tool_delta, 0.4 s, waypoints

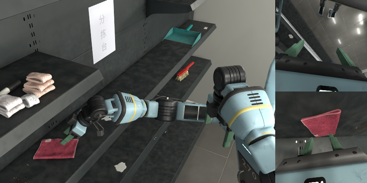R -293 770 819, -69 73 0, 0 0 -100, 52. L 269 602 670, 0 100 0, 27 0 -96, 110. Camera 1949, 0 55 83, 100 -1 0

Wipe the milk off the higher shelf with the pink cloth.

R507500508 L500500500
